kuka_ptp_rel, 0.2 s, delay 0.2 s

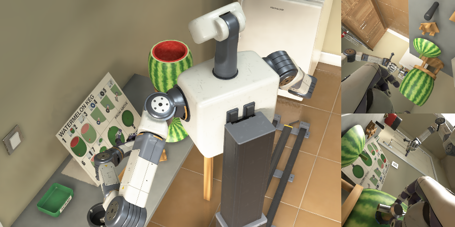R joints 19 41 -38 69 -29 72 -19, 525 -177 196, 71 70 1, -70 70 13, 12, tips 13 28 124, 16 66 125, 6 45 63, -10 43 56, -22 42 51. L joints -66 38 29 131 -52 43 -31, 296 279 273, 95 -31 -1, 27 84 47, 32, tips 15 -14 124, 15 -79 125, 6 -44 74, -10 -41 65, -22 -39 60. Torso joints 920. Base. Camera -912 582 1593, 66 -27 -70, -42 -91 -5

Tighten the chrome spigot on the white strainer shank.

R: PTP_REL {A1 0.01, A2 -1.14, A3 0.07, A4 -1.89, A5 2.27, A6 1.76, A7 2.30}
R: GRIP(0.0)
L: PTP_REL {A1 0.01, A2 -0.03, A3 0.04, A4 -0.06, A5 0.05, A6 0.08, A7 -0.04}
L: GRIP(32.2)
